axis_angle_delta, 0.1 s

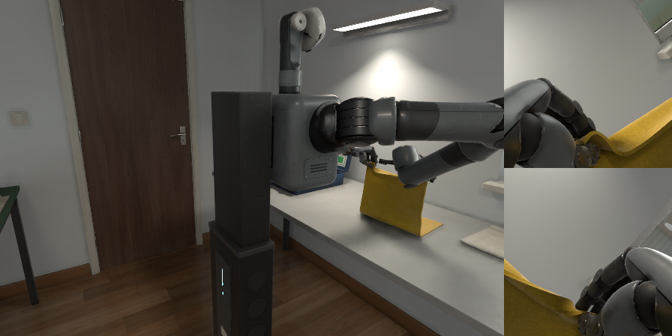R 609 -93 238, 51 7 -86, 85 11 52, 0, tips 15 45 120, 25 60 125, 6 62 124, -13 55 121. L 604 139 242, 53 -5 -85, -85 4 -53, 0, tips 18 -46 120, 25 -60 125, 6 -61 126, -13 -54 121. Base. Camera -462 -699 561, 47 84 -26, 87 -49 0

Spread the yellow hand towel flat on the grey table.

right position: -2.0 0.0 -2.0; rotation: -0.22 0.91 0.36 0.2; thumb: 0.5 2.1 -1.1; index: -0.2 -2.0 -0.8; middle: 0.0 -0.8 -0.4; ring: 0.0 0.0 0.0
left position: -2.0 0.0 -2.0; rotation: 0.14 0.93 0.33 0.1; thumb: 0.2 -2.1 -1.1; index: -0.1 1.8 -0.7; middle: 0.0 1.1 -0.5; ring: 0.0 0.0 0.0
base: 0.0 0.0 0.0
